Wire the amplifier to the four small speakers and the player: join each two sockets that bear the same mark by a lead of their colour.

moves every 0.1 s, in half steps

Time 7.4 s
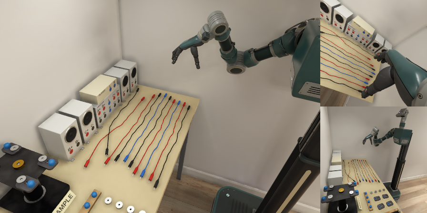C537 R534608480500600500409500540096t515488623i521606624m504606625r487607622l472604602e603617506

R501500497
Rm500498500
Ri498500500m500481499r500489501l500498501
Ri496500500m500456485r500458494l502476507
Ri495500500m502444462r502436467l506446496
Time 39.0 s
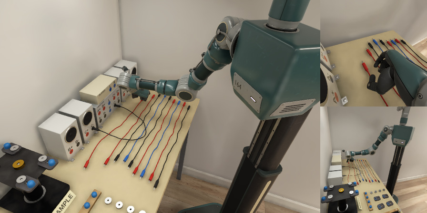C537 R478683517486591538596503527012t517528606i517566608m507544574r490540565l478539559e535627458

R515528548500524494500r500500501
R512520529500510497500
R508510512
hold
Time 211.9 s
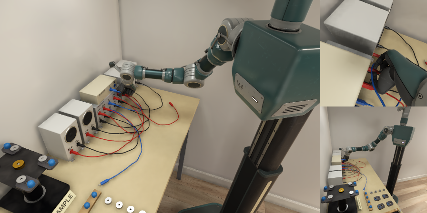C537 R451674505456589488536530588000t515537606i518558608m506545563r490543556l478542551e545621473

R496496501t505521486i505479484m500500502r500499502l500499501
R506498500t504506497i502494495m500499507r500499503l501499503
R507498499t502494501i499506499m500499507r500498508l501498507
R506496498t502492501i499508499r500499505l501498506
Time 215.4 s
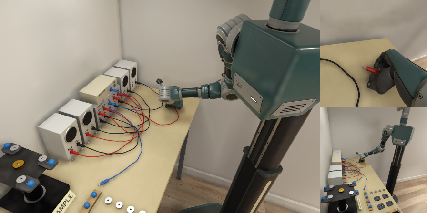C537 R524694512481591536588499547010t518530606i517565608m506543574r490540566l479539560e587627460

hold
R500502500t500502500i501497500
R500504500t500504500i501495500
Ri501495500
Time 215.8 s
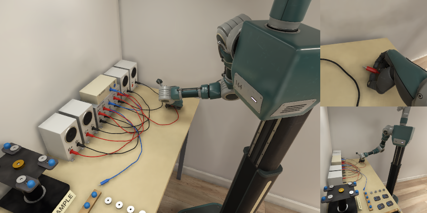C537 R524694512481591536588499547006t518532606i518562608m506544574r490540566l479539560e587628460

Ri500495500
Rt499502500i500495500
R502500499i500495500
R499490498t499499499i500499499
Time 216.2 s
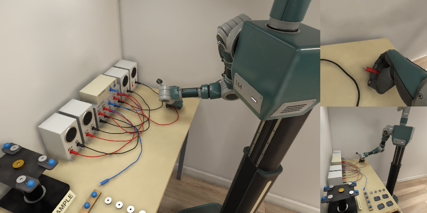C537 R525694512481591536588499547003t518533606i518558608m506544574r490540566l479539560e587627460

R496476501500498500500t500503498i501496497m500500498r500500498l500500498
R487454509502492499500t501507496i501494495m500500497r500500497l501500497e503486524
R476438521502486496500t501504498i501497498m500500497e499478538
R456442538503476495500t501503499i501497499m500500497r500500497l501501497e484476548
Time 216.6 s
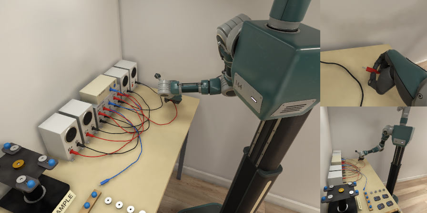C537 R521684515480591535585498553001t518534605i519557607m506544571r490540563l479539557e588625464

R438454551503470495500i500497500m500500497r500500497e471476552
R431472557505466493500m500500497l500500498e462476551
R431484557506466495500m500500497r500500497l500500498e460476548
R432496553506466495500i501496498m500500497l500500498e460478543
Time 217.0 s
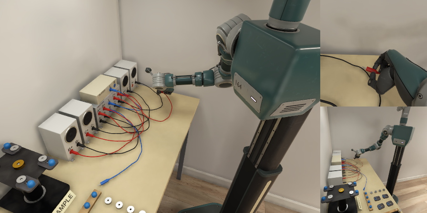C537 R507679527476591533570492571002t518534606i518558608m506544568r490540560l479540554e581620474

R431500552507464496500t500504498i501495497m500500497r500501497l500501498e458480537
R428504549507464496500t500505498i501494497m500500497l500501498e454482532
R424506547507464496500t500506497i501493496m500500497r500501498l500501498e448482529
R420510545507466496500t500507497m500501498r500501498
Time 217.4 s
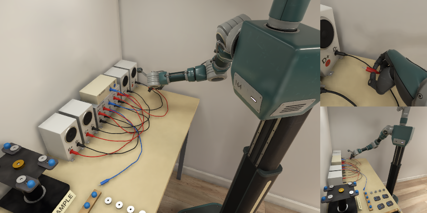C537 R491681538471591531549486586001t518534606i519557607m506544564r490541557l478541552e572616481

R416514544507468496500t501508496i502492496l500501499
R421518537507476499500m500501499r499501499
R431516528504482502500t501509496i502491496r499501499
R451512516
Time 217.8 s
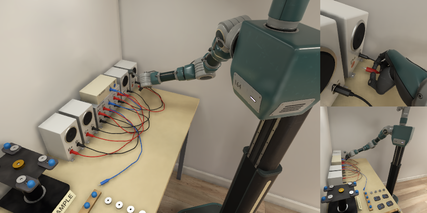C537 R476684545468590529534482592001t518535606i520557608m506545563r490542556l478542551e558616483

R468506509
R486504502500500500500t501508496i500493496r500501500
Rt501505498i500495498
Rt501504498i500496498
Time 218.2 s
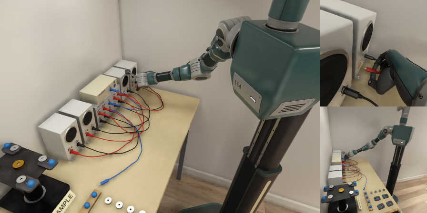C537 R473685546468590529534482592002t518534606i519557608m506545563r490543556l478542551e553616482

hold
Rm500500501
hold
R503498497
R504500499
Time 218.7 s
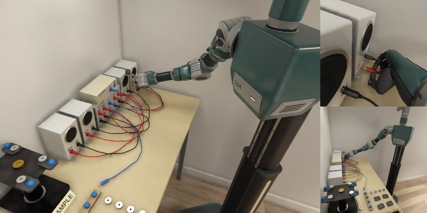C537 R473685546468590529534482592002t518534606i519557608m506545564r490543556l478542551e553616482

hold
hold
hold
R497496500502504499500
R491496502502506499500
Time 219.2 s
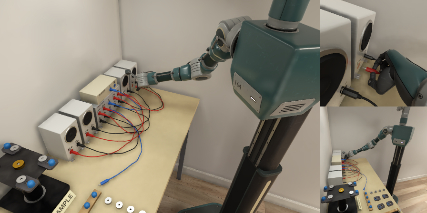C537 R473685546468590530535482592002t518534606i519557608m506545564r490543556l478542551e553616481

R490498504502506499500
R491500502
R494498502
R496498501
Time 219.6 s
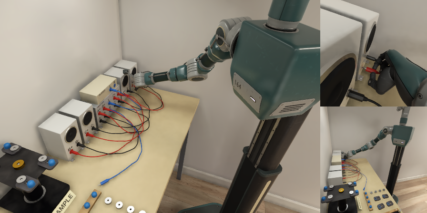C537 R470685547469590531537481591002t518534606i519557608m506545564r490543556l478542551e549616480

hold
hold
hold
R494496500t501507497i501492496m500500501r500499501l501499501
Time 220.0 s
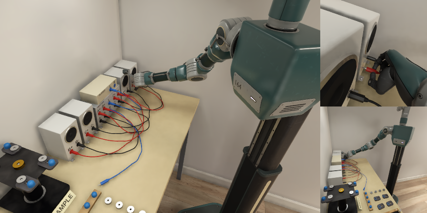C537 R470686548469590531537481591002t518534606i519557608m506545564r490543556l478542551e548616480

R489496499t502512494i502488493
R484494500t502516492i503485491
R482496500t504518490i504483489m500500499r500501499
R480494501t504521487i504481486l500501499
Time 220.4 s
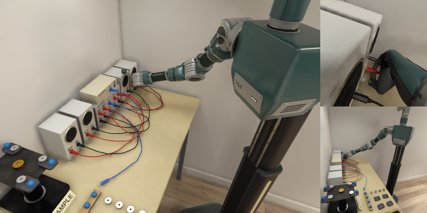C537 R468685548470590531538481591000t517535606i519556608m506545564r490542557l479541552e545616480

R480496501t505523485i505479484
R477494501t505525482i506477481m500500499
R473494502t506528480i506475479
Rt505527480
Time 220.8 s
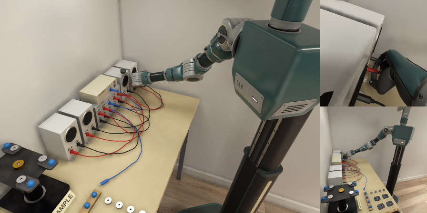C537 R467685549470590531538481591000t515536605i519557608m506545563r490543556l478542551e543616479

hold
hold
R497496500t505521486i505479485
R506496498t502507496i502491496
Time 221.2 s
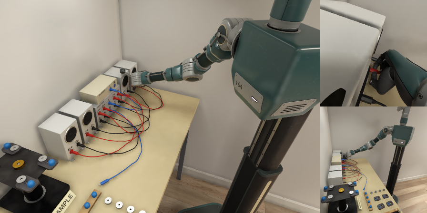C537 R467685549469590531538481591000t515536605i518557608m506545563r490543556l478542551e542616479

R509498498t500499500i500499500
R506496498t500499500i500501500
R505490493t499498500i499502500e505494509
R509480489t500497500i500502499
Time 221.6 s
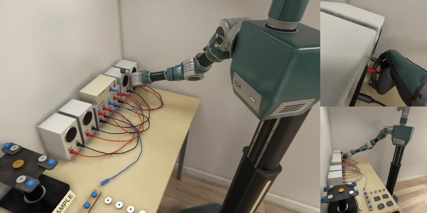C537 R467684548469590531537481591003t515534606i518560609m506545563r490543556l478542551e545616480

R524462476t499494500i499505499m500500502r500499501l500499501
R538446459500498500500t501496500i499505499m500499506r500500503l500500503
R544438425498492501500m500498507r500499504l500499504
R537438396497486500500t502500501i500501500m500499507r500497505l501498506e584490515
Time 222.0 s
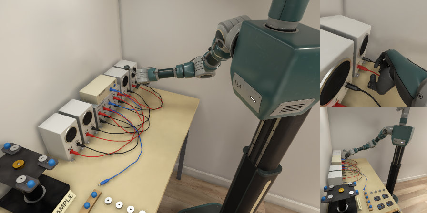C537 R474674537468590530534482592009t516530606i518565607m506543569r490542560l478541554e558615484

R526448374496482501500m500500506r500498506e569494506
R512460365496480501500l500499502e550500496
R503474360496476501500t501500500r500501503l500500502e532508488
R493480358496474501500r500500502e517512486
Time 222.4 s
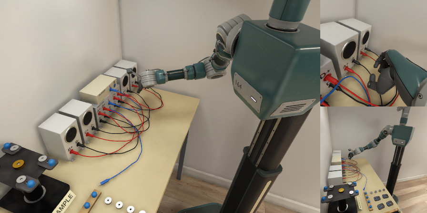C537 R476666509463590522520484597009t517530607i518565608m507544574r490541565l478540558e570614484

R489490356494472500500e505516485
R485492357494470500500e496518483
R480496358494470500500l501499501e487520479
R479498360494468500500e481522475
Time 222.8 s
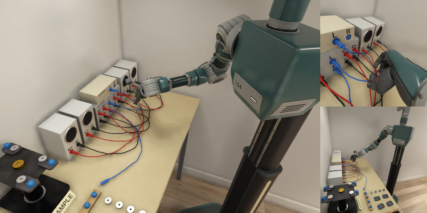C537 R472665480460591512500487599009t518530606i518565608m507544574r490540566l479539560e570618480

R476502359494468500500e475526471
R476504359494468500500e470528468
R474506361493468501500e466530464
R476508362493468498500e465530459
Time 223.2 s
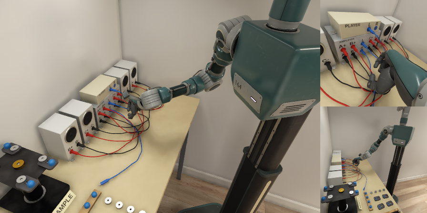C537 R467666452460591499478491597009t518530606i518565608m507544574r490540566l479539560e564624473

R476510362493468498500e462530453
R474512361494470500500e460528448
R474516361494470500500e459528440
R476518362496472498500e458528436
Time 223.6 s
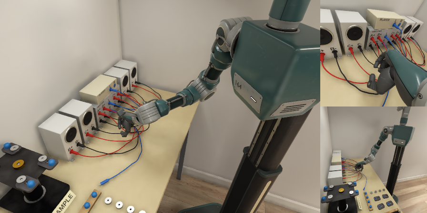C537 R461669423462592487458495590009t518530606i518565608m507544574r490540566l479539560e555630461

R477522364496474498500e458526430
R477528364496476498500e460522426
R478536365496478498500e462518422
R480544370496480498500e465514420
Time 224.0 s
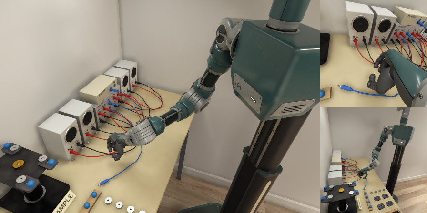C537 R456676395467592480443498582009t518530606i518565608m507544574r490540566l479539560e546635445

R484554387497486500500e471510424
R490558409497492500500e467502441
R497550442e467496468
R498534470e477494486
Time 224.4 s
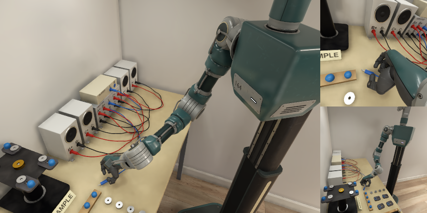C537 R454687378468592477439499579009t518530606i518565608m507544574r490540566l479539560e539636433

R501518489
hold
hold
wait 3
R501498502
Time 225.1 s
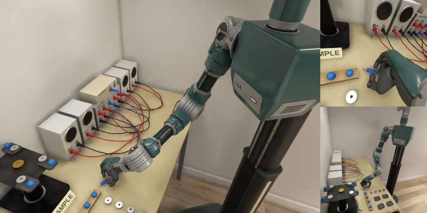C537 R454688378468592476439499579009t518530606i518565608m507544574r490540566l479539560e538636432

hold
hold
hold
R498514504
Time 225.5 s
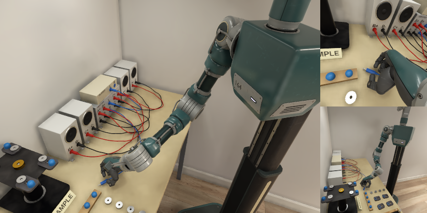C537 R453688378468592476439499579009t518530606i518565608m507544574r490540566l479539560e538636432

R495526510501500502500
R495530510
R500526503
hold
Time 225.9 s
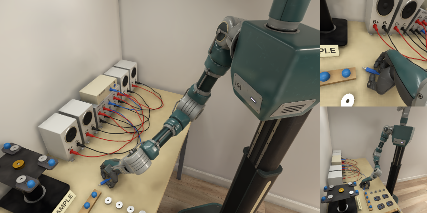C537 R452694380468592477439499579009t518530606i518565608m507544574r490540566l479539560e538636432

hold
R503500500t500499500
hold
Rt500503500i500497500
R502502499t499505500i500495500
hold
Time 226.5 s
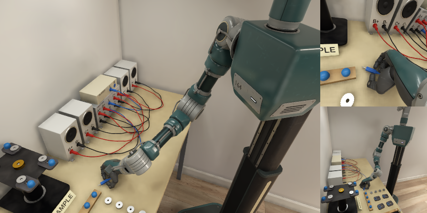C537 R452694380468592477439499579006t518532606i518562608m507544574r490540566l479539560e538636431

Ri501495500
Ri501495500
Rt500497500i500499500
R503500500t500501499i500498498r500500499l500500499
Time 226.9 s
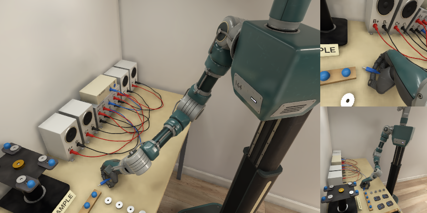C537 R452694380468592477439499579003t518533606i519558608m507544574r490540566l479539560e538636431

R503490500t501505497i501495496m500500497r500500497l500500497
R503474500t501508496i501493496l501500497
R504450507500502500500t501506498i501495498m500500497r500500497
R506430516499506498500t500504499i500496499m500500497r500500497l501501497e498496525
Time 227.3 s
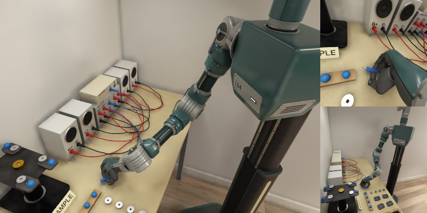C537 R453690380468592477440499580001t518535605i519557606m507544571r490540563l479539557e539636433

R509416535496512498500t500502500i500497500m500500497
R513412552496516498500t500504499m500500497r500500497
R518420569495520497500t500505498i501495498m500500497r500500497l500500498
R518432579495522497500t500506497i501494497m500500497l500500498e515494548
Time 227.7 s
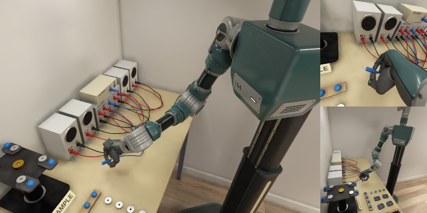C537 R455672390467592477448502586001t518534606i518558608m507544567r490540560l479540554e541635440

R519446586495524497500t501507496i501493496m500500497r500501497l500500498e516492549
R519454592495524497500t501508496m500500497l500501498e521492548
R520462594493526495500i501492496m500501498e527492546
R522468595492528497500t501509496i502491496r499501499e528490545
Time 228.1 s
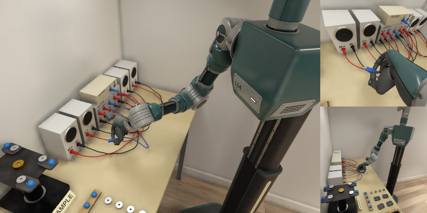C537 R459663409465591479464508593001t518535605i518557607m507544564r491541557l479540552e545634450

R522474595492528497500t501508496i501492496m500501499l500501499e530488543
R522478595493528498500t501505498i501495498r499501499e531488542
R522482595493528498500t501504499i501496499r500502499e533488538
R522484595492530499500e534488536
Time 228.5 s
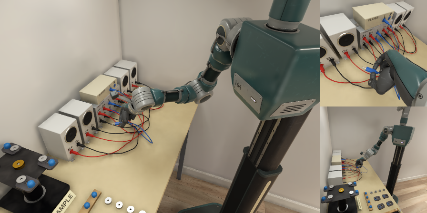C537 R463658429463591480483514597002t518534606i519557608m507545563r490542556l478541551e552631459

R520486596492530499500i501496498m500500501r500501500
R519486598492528499500l500500501
R517488599492528499500
R516488600493528501500e526486527
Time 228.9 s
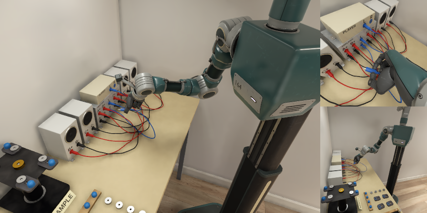C537 R466655450459589482503521598002t518534606i519557608m507545564r490543556l478542551e559629465

R511490601493528501500e522484529
R507492603493526501500
R500494603493524501500
R493496604496522501500
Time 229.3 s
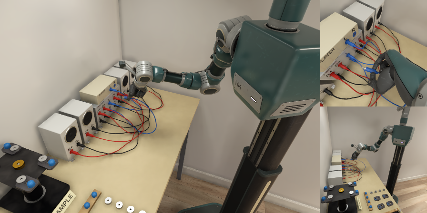C537 R467653471455588484521527594002t518534606i519557608m507545564r490543556l478542552e563626469

R480498602496520501500e484486522
R468502597497518503500e469484522
R458508579498512501500t500505497e459486517
R453512556500508500500t501506497i501495497e454488511
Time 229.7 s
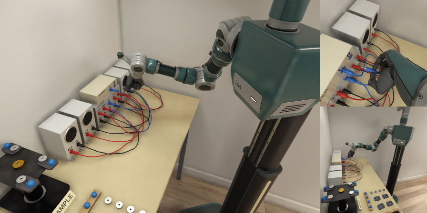C537 R461654491453587487531530590002t518534606i519557608m507545564r490543556l478542552e557624473

R461510531t501507496i501494496m500500499
R473506515t501508497i501493496l500500499
R490502504t501507497
Rt500504498i500496498
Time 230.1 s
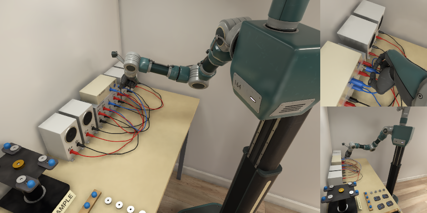C537 R455656496453588488533530590001t518535606i519557608m507545563r490543556l478542551e551622474

Rl501500500
R502498499m500500501
R502498499t501504498l501500501
hold
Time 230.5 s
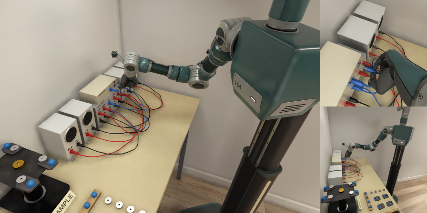C537 R455656496453587488533530590002t518534606i518557608m507545563r490543556l478542551e551622474

R502498499
R498500501500504500500
R494500502499506498500
R491500502
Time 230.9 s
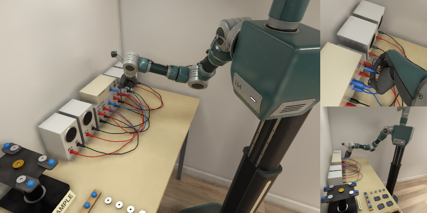C537 R454656497453588489535530589002t518534606i518557608m507545564r490543556l478542551e550623473

R491498502
R493498501
R496498501
hold
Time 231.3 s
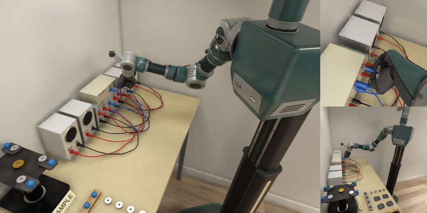C537 R452656497453588489536530588002t518534606i518557608m507545564r490543556l478542551e548622473

hold
hold
R496498501t501508497i502493496m500500501r500500501
R489498502t501513494i502488493
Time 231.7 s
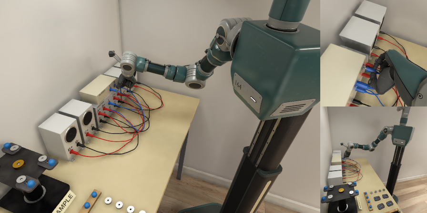C537 R451656497453588489536530588001t518535606i519557608m507545564r490543557l478542551e547622473

R486496502t502516492i503485491
R486496502t502518489i502482488m500500499r500500499
R483496502t504520487i502479484
R483496502t505523485i504478483l500500499
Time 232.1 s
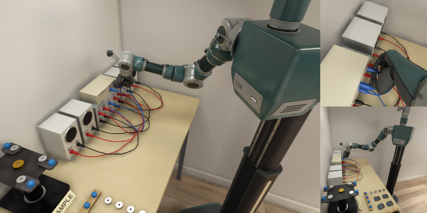C537 R449656498453588489536530588000t516536605i518557608m507545563r490543557l478542552e545622473

R481496503t507525483i506476481m500500499
R481498503t507527480i507474478
R484498503
R484498503t506527480
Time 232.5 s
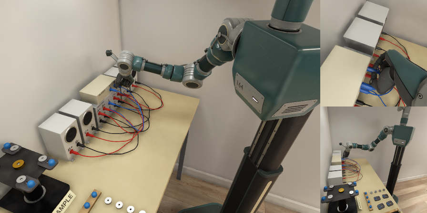C537 R449656498454588489536530588000t515537605i518557608m507545563r490543556l478542551e543621473

R484498503
hold
Rt505521486i505478484
R496500501t502507496i502491496
R506502500t500499500i500500501
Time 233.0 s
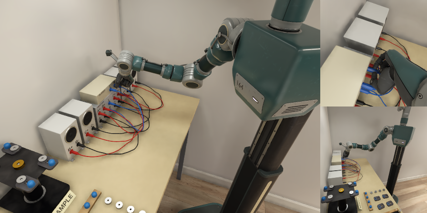C537 R448656498453588489536530588000t515537605i518558608m507545563r490543556l478542551e543621473

R507502499500500500500t501499500i500501500
R507500496t500498500i499502500
R509494498t500497500i499503499
R517486496t500494500i499506499m500499502r500499501l500499501
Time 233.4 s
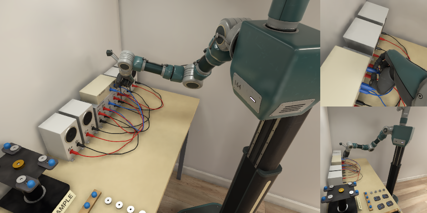C537 R449656498453588489536530588004t515534605i518560608m507545563r490543556l478542551e545622473

R535478480t501488502i499511499m500499506r500499504
R556480454500498500500t501486501i498514499m500498507l501498505e547508502
R567488421500490500500t500488502i499512500m500499507r500499507l501499504e561514494
R566498393500478500500t500493500i499507500m500500506e566516488
